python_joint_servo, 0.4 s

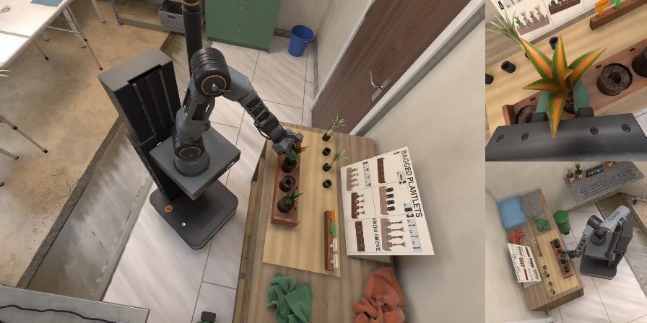R joints -57 10 136 71 -36 141, 381 296 180, 80 20 -56, 24 -97 -1, 19. Torso joints 518. Base. Camera 468 -260 965, -25 41 -88, 74 67 11
arm.servo_j([-0.988, 0.178, 2.370, 1.237, -0.633, 2.461])
arm.gripper.move(0.019)
torso.move(0.518)
base.move(0.000, 0.000, 0.000)

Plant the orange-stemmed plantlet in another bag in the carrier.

arm.servo_j([-0.989, 0.279, 2.379, 1.105, -0.676, 2.626])
arm.gripper.move(0.008)
